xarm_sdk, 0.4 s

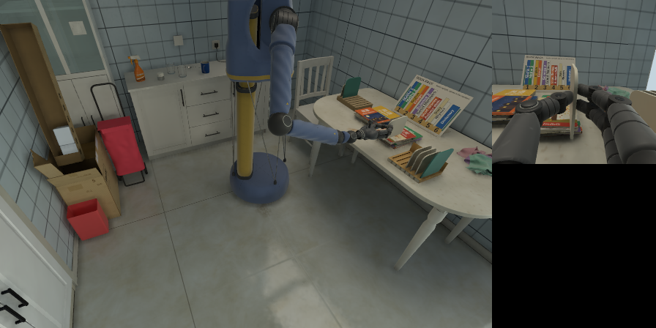R 740 -416 910, 94 35 5, 35 -94 -2, 0, tips 0 -11 175, 15 12 178, -15 12 178. Base. Camera -89 -1807 1754, -2 77 -64, 100 3 1
arm.set_servo_cartesian([740.4, -416.2, 910.5, -19.3, -86.7, -140.2])
arm.set_gripper_position(0)
arm.move_thumb(0.0, -10.7, 175.3)
arm.move_index(15.2, 11.7, 177.9)
arm.move_middle(-15.2, 11.6, 177.7)
base.move(0.0, 0.0, 0.0)

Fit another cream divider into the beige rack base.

arm.set_servo_cartesian([752.4, -514.7, 908.4, -13.4, -85.5, -147.1])
arm.move_thumb(0.0, 7.1, 167.0)
arm.move_index(15.2, -4.7, 170.6)
arm.move_middle(-15.2, -4.3, 170.6)
